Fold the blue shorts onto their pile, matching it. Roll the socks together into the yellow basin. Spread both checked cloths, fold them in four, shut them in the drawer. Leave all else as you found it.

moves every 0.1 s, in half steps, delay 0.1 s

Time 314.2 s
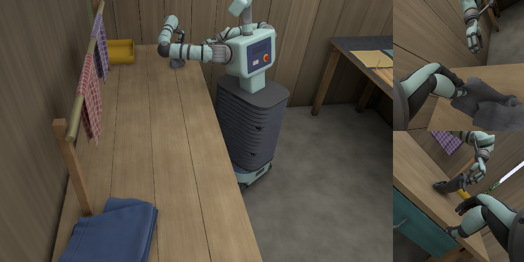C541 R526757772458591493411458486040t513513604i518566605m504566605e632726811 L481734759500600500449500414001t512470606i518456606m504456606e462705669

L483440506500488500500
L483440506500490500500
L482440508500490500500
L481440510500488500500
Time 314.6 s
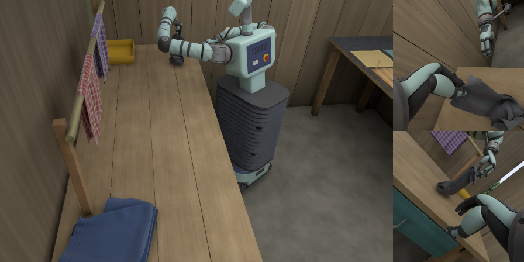C541 R526757772458591493411458486040t513513604i518566605m504566605e632726811 L476720761500600500456500410001t511470606i518457606m504456606e463698672

L483442511500488500500
L483444511500490500500
L483444511500490500500
L482444515502490501500
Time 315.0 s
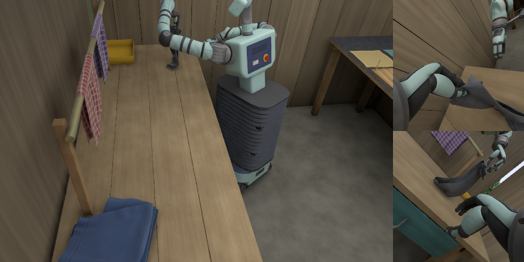C541 R526757772458591493411458486040t513513604i518566605m504566605e632726811 L472708764500600500464500407001t511470606i518457606m504456606e465691676

L482444520502490501500
L481446522500490500500
L482448524499490502500
L482448529501490503500
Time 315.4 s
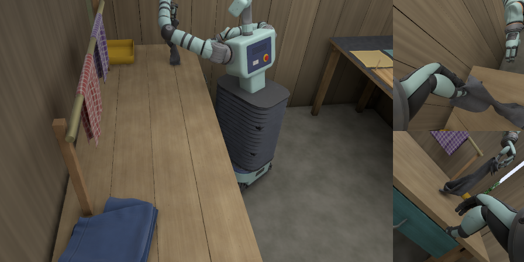C541 R526757772458591493411458486040t513513604i518566605m504566605e632726811 L468696769500600499471499404001t511470606i518457606m504456606e468684683

L481448531502490501500
L480448532502490501500
L481452535502492501500
L486462529501494503500
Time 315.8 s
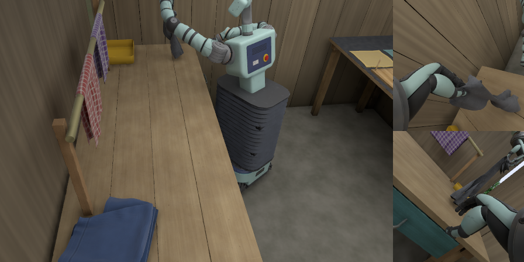C541 R526757772458591493411458486040t513513604i518566605m504566605e632726811 L463684776501600500477500403001t511470606i518457606m504456606e476677695

L491472520501494503500
L494484511
hold
hold
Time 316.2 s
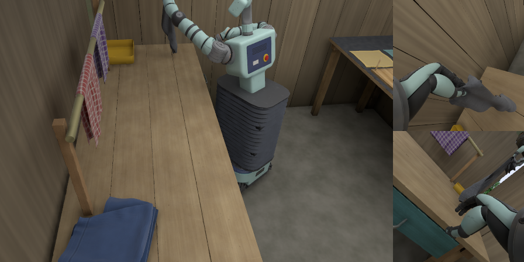C541 R526757772458591493411458486040t513513604i518566605m504566605e632726811 L461681779500600500480500402001t511470606i518457606m504456606e481673701

hold
hold
hold
hold
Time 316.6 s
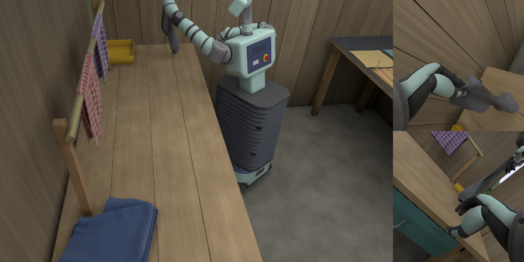C541 R526757772458591493411458486040t513513604i518566605m504566605e632726811 L461681780500600500480500402001t511470606i518457606m504455606e481673700

L502500496
hold
hold
hold
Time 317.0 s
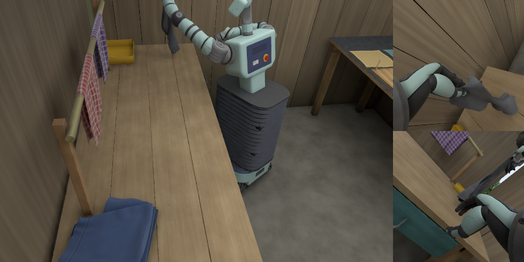C541 R526757772458591493411458486040t513513604i518566605m504566605e632726811 L461681779500600500480500402001t511470606i518457606m504455606e481673700

hold
hold
hold
hold
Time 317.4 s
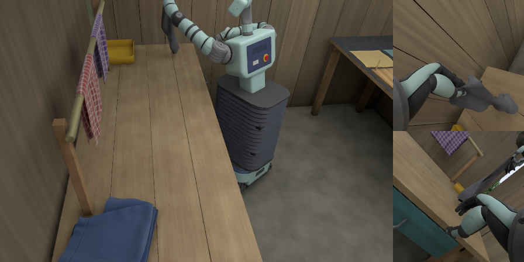C541 R526757772458591493411458486040t513513604i518566605m504566605e632726811 L461681779500600500480500402001t511470606i518457606m504455606e481673700

hold
hold
hold
hold
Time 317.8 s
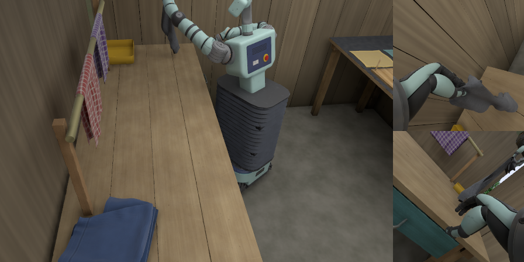C541 R526757772458591493411458486040t513513604i518566605m504566605e632726811 L461681779500600500480500402001t511470606i518457606m504455606e481673700

hold
hold
hold
hold
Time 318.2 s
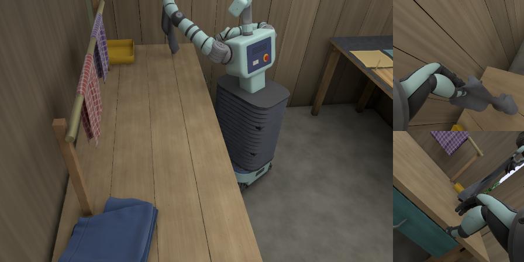C541 R526757772458591493411458486040t513513604i518566605m504566605e632726811 L461681779500600500480500402001t511470606i518457606m504455606e481673700

hold
hold
hold
hold
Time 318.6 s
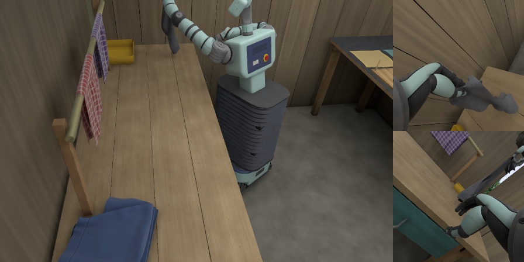C541 R526757772458591493411458486040t513513604i518566605m504566605e632726811 L461681779500600500480500402001t511470606i518457606m504455606e481673700

hold
hold
hold
hold
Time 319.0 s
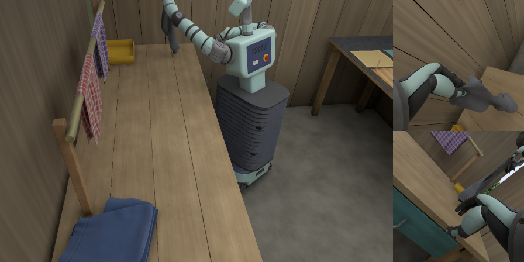C541 R526757772458591493411458486040t513513604i518566605m504566605e632726811 L461681779500600500480500402001t511470606i518457606m504455606e481673700

L500500496500504500500
L498500495500508500500
L498502492500514500500
L498504487500518500500
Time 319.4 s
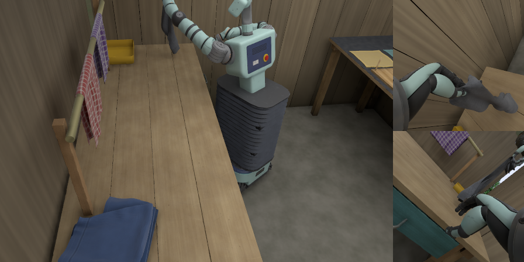C541 R526757772458591493411458486040t513513604i518566605m504566605e632726811 L461681779500600500474500403001t511470606i518457606m504456606e482673701

L499504486500520500500
L497506485500520500500
L498508483500518500500
L499510481500518500500
